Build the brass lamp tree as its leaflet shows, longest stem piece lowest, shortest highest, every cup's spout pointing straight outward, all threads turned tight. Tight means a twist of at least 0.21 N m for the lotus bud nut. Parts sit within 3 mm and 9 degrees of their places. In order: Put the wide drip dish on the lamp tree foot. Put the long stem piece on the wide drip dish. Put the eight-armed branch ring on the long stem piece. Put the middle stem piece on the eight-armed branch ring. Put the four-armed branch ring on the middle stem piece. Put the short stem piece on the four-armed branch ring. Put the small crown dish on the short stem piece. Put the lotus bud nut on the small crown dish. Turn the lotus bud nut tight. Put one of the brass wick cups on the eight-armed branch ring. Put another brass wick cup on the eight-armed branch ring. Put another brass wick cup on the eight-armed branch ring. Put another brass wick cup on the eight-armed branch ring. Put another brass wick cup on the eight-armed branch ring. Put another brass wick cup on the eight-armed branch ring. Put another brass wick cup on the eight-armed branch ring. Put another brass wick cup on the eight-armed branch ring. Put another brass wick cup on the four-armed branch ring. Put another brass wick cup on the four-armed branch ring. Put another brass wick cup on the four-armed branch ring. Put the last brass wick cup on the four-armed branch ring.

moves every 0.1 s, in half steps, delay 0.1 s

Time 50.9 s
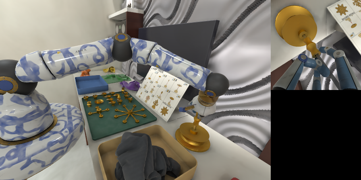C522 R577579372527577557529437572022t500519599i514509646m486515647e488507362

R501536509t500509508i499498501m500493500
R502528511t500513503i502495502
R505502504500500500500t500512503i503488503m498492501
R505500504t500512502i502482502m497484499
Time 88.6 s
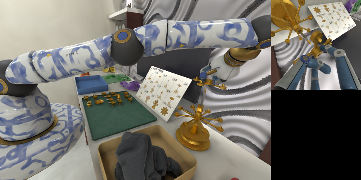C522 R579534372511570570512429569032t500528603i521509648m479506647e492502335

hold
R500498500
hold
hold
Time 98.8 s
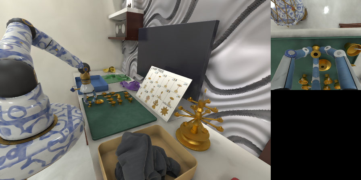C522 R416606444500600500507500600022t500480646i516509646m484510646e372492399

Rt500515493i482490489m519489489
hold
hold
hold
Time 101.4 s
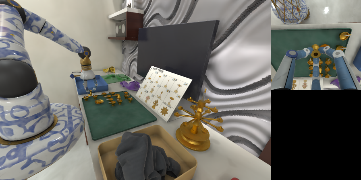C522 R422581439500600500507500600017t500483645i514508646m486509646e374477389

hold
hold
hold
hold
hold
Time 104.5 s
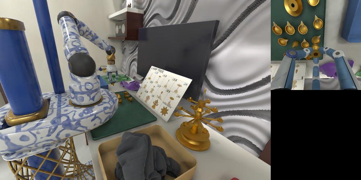C522 R453582493500600500507500600017t500483645i514508646m486509646e404477443

hold
hold
hold
hold
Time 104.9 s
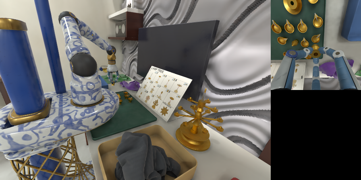C522 R453581493500600500507500600017t500483645i514508646m486509646e404477443

hold
R511494489
R524488478t501512495m519491489
R542480461
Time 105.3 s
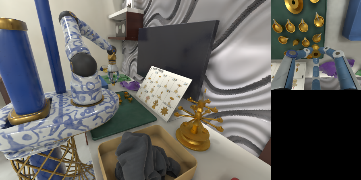C522 R456580490500600500507500600017t500483645i514508646m486509646e406475442

R557474445e526468485
R571466432e534462481
R582462421500502500500e543458479
R586460416e548458478
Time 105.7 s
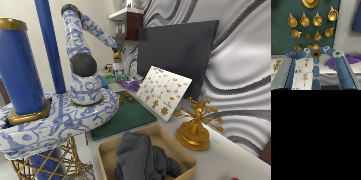C522 R471574476500600501508499600017t500483646i514508646m486509646e414467438

R586460416e550464479
R585460418500500500500e551468480
R585462418e551470480
R586462416499502497500e553474481
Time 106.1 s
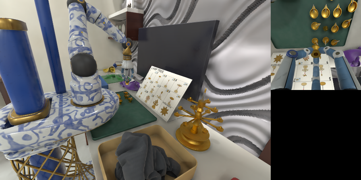C522 R490565459500600503508497600017t500483646i514508646m486509646e426459433

R586460416499502497500e555478481
R586460416e556482484
R587460419500500500500e560488486
R587460419e562492486
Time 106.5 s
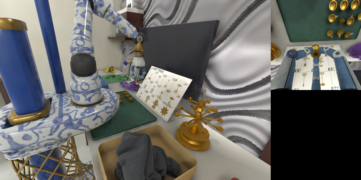C522 R509557441500600504509496600017t500483646i514508646m486509646e439454429

R588460417e563494489
R586460416499502497500e565498488
R585462418e567502489
R585462418500500500500e573508491
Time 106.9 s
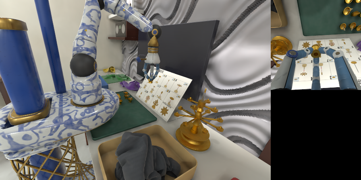C522 R528548423500600504509496599017t500483646i514508646m486509646e454454426

R585462418e577514491
R585462418501502498500t501511494i481493489m518490488e579518487
R585462420e580520483
R585464418e585524476
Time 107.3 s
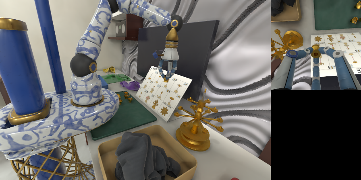C522 R550538403500600505510495599017t500484645i514509646m486509646e472457423

R585466418t501511495e588530469
R585466418501502498500e589536461
R585468418e590540450
R579474422501500498500e584542442
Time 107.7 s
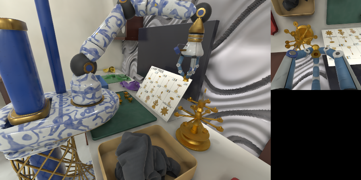C522 R569531385500600506511495599017t500483645i514509646m486509646e492466414

R570482429e572542441
R552490448e555534451
R533496466501502498500t501511495i480492489m519490489
R517498485
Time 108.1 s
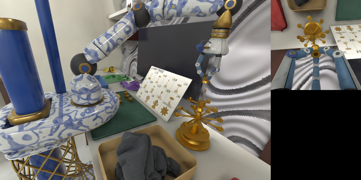C522 R579529375499600506511494599017t500483645i514509646m486509646e505474403

R506498496501500498500
hold
hold
hold
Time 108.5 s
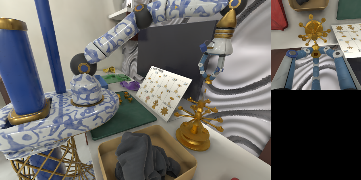C522 R579529375500600506511494599017t500483645i514509646m486509646e505474402

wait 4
Rt501511495i481491488m519491489
hold
hold
R498504499
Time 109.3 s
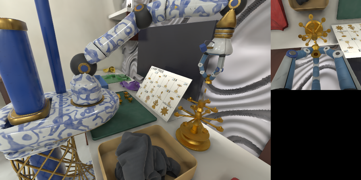C522 R579529375500600506511494599017t500483645i514509646m486509646e505474402

R496510498
R494518498
R493524495502500501500
R495526496
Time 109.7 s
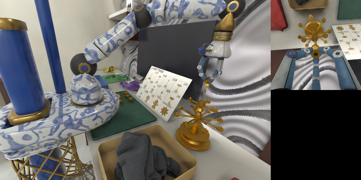C522 R578533374500600507511493599017t500483645i514509646m486509646e505474403

R496526498
R497526501
R500526500
R501528498
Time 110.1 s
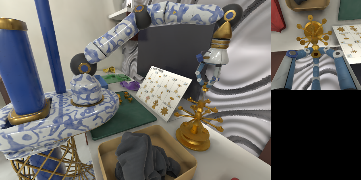C522 R578540374500600507511493599017t500483645i514509646m486509646e505475404

R498532499
R499536502e504510512
R500536500t501511495e505514513
R500532500t501511495i480491488
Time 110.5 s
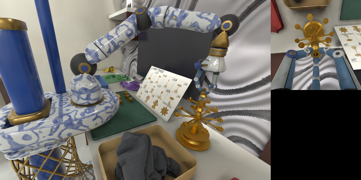C522 R578548374500600507511493599017t500483646i514509646m486509646e506477406

R498524499t501511495i481491489
R498514499t501511495
R500506500t501511495i481491488
R499502502t501511495
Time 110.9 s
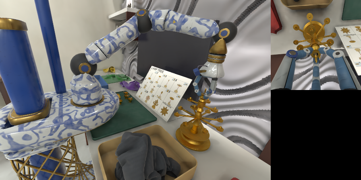C522 R578551374500600507511493599017t500483646i514509646m486509646e507478406

Rt501511495i482491489
Rt501511495i481491488
Rt501511495
Rt501508496i485493491m514493492
Rt500503499i495497498m505498498
Rt500499500i501500500m499500500
Rt500499500i501501500m499501500
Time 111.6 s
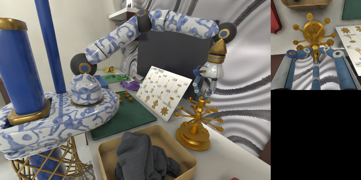C522 R578552374500600507511493599018t500483646i514509646m486509646e507478407

Rt500498500i502501500m498501500
Rt500498500i502501500
Rt500494500i505503500m495503500
Rt500488500i510506500m490505500
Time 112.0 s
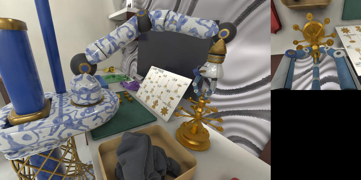C522 R578551374500600507511493599024t500480646i517510646m483510646e507478407

Rt500484500i514508500m485508500
Rt500482500i517509500m483509500
Rt500485500i515508500m485508500
hold
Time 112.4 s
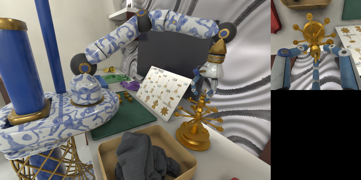C522 R578551374500600507511493599065t500458646i535520646m465520647e507478407

hold
hold
R500498500
R500484500
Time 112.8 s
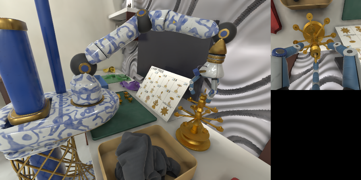C522 R578551374500600507511493599075t500454646i539523646m461523646e507478407

R498466499
R498446499
R497432503
R485440511
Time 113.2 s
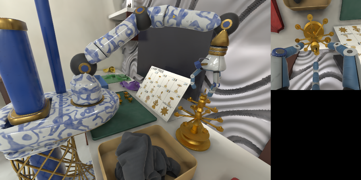C522 R577539374500600507511493599075t500454646i539523646m461523646e505474405

R467458523498498499500e466470525
R440484542496498500500e444462548
R421508556495496502500e423454555
R409524564495496502500e413454555
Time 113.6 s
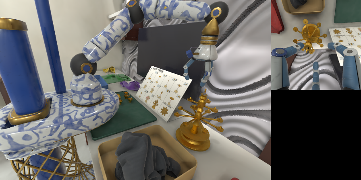C522 R565536382500600505509495599075t500454646i539523646m461523646e492465413

R404536567495496502500e408458551
R401542568493496501500e405464541
R401544568493496501500e407470531
R403544568495496502500e412478525
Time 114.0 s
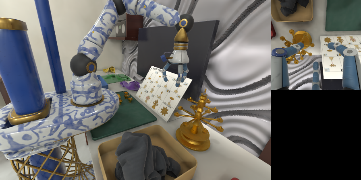C522 R541546399501600500506500600075t500454646i539523646m461523646e471457422

R403546568495496502500e416482522
R403546568493496501500e419488519
R403546568493496501500e422494518
R404546567495496502500e423500518
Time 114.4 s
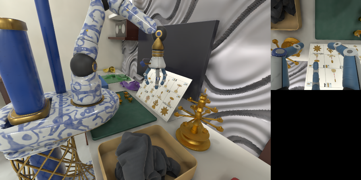C522 R522556411501600496503504600075t500454646i539523646m461523646e452454426

R404546567495496502500
R406544567495496502500
R406544567495498502500e429514521
R404546567495498502500e427520520
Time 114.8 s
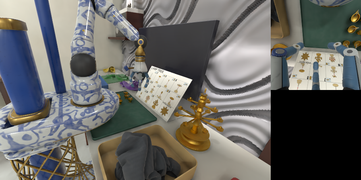C522 R501566426500600491501509600075t500454646i539523646m461523646e435456431

R404546567497496501500e429522514
R404546567497496501500e433522511
R404546567499496502500e436524508
R404546565501496503500e439524505
